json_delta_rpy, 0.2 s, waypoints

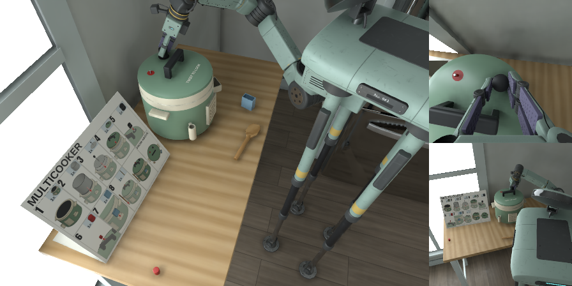R 676 284 275, 36 23 -90, 51 -86 -1, 29. Base. Camera -75 853 911, 41 -46 -79, -74 -67 0

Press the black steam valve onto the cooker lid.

{"arm": {"position": {"x": 1.4, "y": -0.1, "z": -12.0}, "rotation": {"roll": -0.7, "pitch": 0.7, "yaw": 0.0}, "grip": 0.00}, "base": {"forward": -0.2, "left": 0.1, "turn_left": 0.0}}
